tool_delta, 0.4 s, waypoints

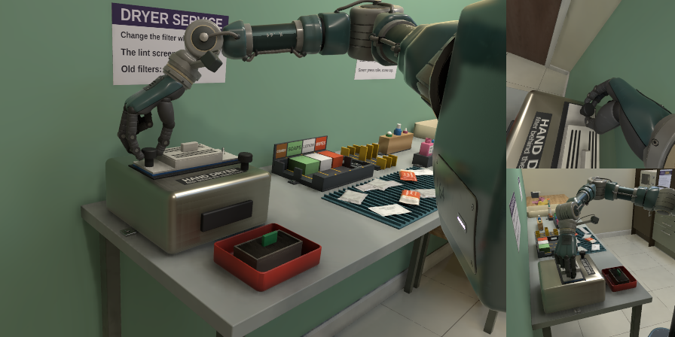R -174 217 753, 2 100 0, -91 1 -42, 22, tips 7 27 123, 24 64 126, 6 64 126, -10 43 56, -22 42 51. Base. Camera 372, 2 30 95, 100 -8 0

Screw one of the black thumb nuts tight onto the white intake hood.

R498499482500500499518t505492501i500512499m500511500r500498506l500498505 B500500500
